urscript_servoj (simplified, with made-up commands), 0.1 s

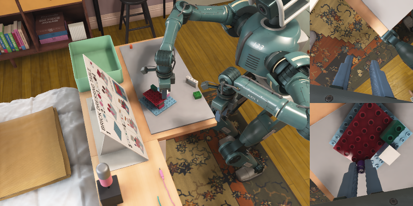R joints 106 4 -105 67 -70 84 -105, 515 20 82, 0 0 -100, -26 -97 0, 14. L joints 122 62 -107 126 109 -91 3, 347 235 120, 0 0 -100, -86 -51 0, 30. Torso joints 258. Base. Camera 789 861 1028, -17 -64 -75, -96 29 -3
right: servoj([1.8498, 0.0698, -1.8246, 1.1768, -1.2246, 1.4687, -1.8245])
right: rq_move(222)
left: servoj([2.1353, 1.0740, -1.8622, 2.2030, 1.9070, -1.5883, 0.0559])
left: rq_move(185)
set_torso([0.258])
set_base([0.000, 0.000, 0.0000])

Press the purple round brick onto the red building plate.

right: servoj([1.8472, 0.0695, -1.8262, 1.1762, -1.2264, 1.4673, -1.8249])
right: rq_move(255)
set_base([0.000, 0.000, -0.0001])
